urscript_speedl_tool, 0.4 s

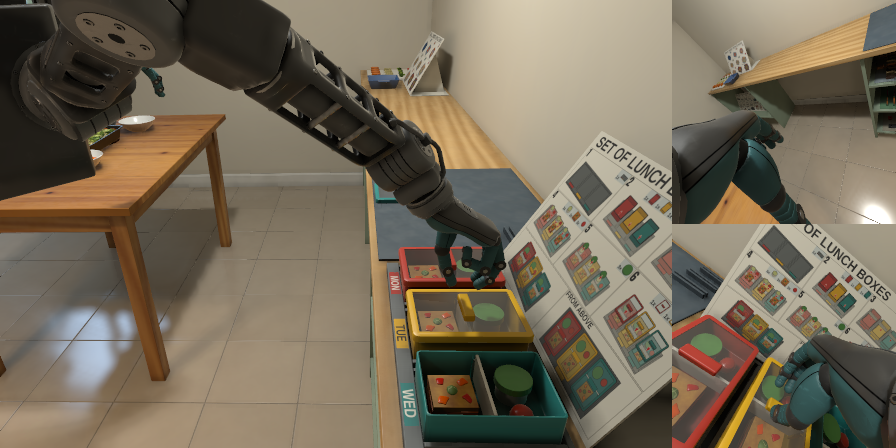R 182 394 603, 0 100 -1, 100 0 -4, 22, tips 14 28 124, 24 65 125, 7 66 126, -10 41 59. L -552 258 1355, 0 100 0, -71 0 -70, 96, tips 15 12 123, 21 -106 124, 4 -106 125, -13 -107 122. Base. Camera 495, -1 44 90, 100 3 0

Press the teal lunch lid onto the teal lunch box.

speedl(in_tool([0.225, -0.011, -0.011, 0.00, 0.00, 0.00]), a=5) # right
rq_move(192) # right
set_thumb([0.000, 0.000, 0.000]) # right
set_index([0.000, 0.002, 0.003]) # right
set_middle([0.000, 0.000, 0.000]) # right
set_ring([0.000, 0.001, 0.010]) # right
speedl(in_tool([0.000, 0.000, 0.000, 0.00, 0.00, 0.00]), a=5) # left
rq_move(0) # left
set_thumb([0.000, 0.000, 0.000]) # left
set_index([0.000, 0.000, 0.000]) # left
set_middle([0.000, 0.000, 0.000]) # left
set_ring([0.000, 0.000, 0.000]) # left
set_base([0.000, 0.000, 0.000])
